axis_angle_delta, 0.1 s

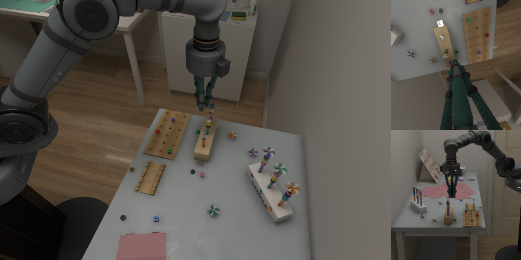R 651 116 165, 0 0 -100, -100 -10 0, 14. Base. Camera 536 -385 647, 12 63 -77, 99 -17 1

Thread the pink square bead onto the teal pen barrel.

position: 1.2 -2.6 1.3; rotation: -0.09 -0.12 0.99 0.5; gripper: 0.0
